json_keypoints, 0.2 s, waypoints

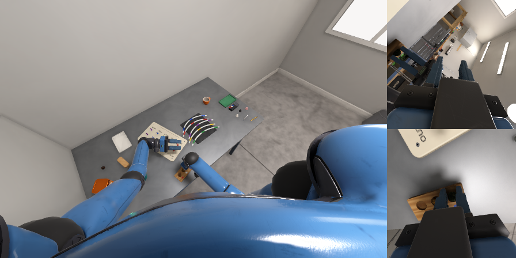R 374 -23 30, 22 14 -97, 52 -85 0, 21. L 474 1 139, -20 -97 -13, 47 -21 86, 37. Base. Camera 98 -14 907, 52 -11 -84, -21 -98 0
{"right": {"points": [348.5, -39.3, 145.5, 363.6, -5.2, 29.6, 385.3, -40.5, 29.4]}, "left": {"points": [498.5, 117.9, 153.9, 487.7, -4.6, 163.5, 460.5, 7.4, 114.3]}, "base": [0.0, 0.0, 0.000]}

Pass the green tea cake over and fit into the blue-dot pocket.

{"right": {"points": [348.2, -39.4, 145.8, 361.2, -2.0, 29.9, 387.0, -44.0, 29.7]}, "left": {"points": [499.5, 117.1, 153.8, 487.7, -5.4, 163.4, 460.6, 6.9, 114.2]}, "base": [0.1, -0.3, -0.001]}
